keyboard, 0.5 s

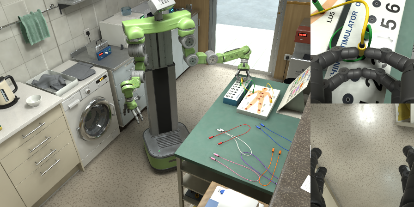R -267 1199 1563, 3 100 3, 70 0 -71, 126, tips 18 -74 147, 18 74 147, -18 74 147, -18 -74 147. L 609 1239 1987, -19 80 -58, -95 0 31, 6, tips 18 10 131, 18 -13 130, -18 -6 130, -18 6 130. Base. Camera 2111, -5 57 82, 100 9 0

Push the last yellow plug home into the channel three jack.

L> d2 w4 i4 l2 x6 index 0 0 1 middle 0 -1 1
